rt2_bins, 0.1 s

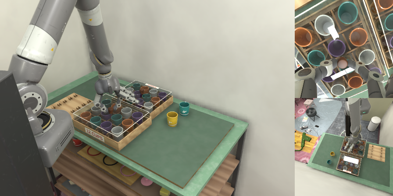R 488 -96 119, 8 0 -100, 57 -82 4, 22, tips 0 -28 174, 30 126 156, 0 18 177, -30 126 156. Base. Camera -530 -535 835, 83 21 -52, 22 -98 -5

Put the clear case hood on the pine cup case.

0 128 128 127 128 128 128 243 128 128 128 128 128 128 128 128 128 128 128 128 128 128 128
